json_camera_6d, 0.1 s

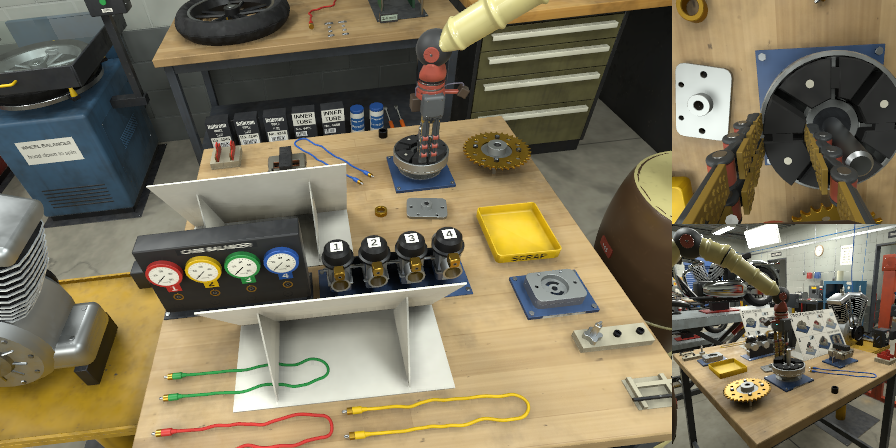R 242 -200 1186, 7 72 69, -7 -69 72, 40. Base. Camera 810, -8 -72 -69
{"arm": {"position": [0.242, -0.200, 1.186], "rotation": [-0.995, 0.101, -0.006, -0.075, -0.690, 0.720], "gripper": 0.040}, "base": [0.000, 0.000, 0.000]}

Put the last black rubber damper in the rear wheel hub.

{"arm": {"position": [0.242, -0.197, 1.189], "rotation": [-0.995, 0.101, -0.006, -0.075, -0.690, 0.720], "gripper": 0.031}, "base": [0.000, 0.000, 0.000]}
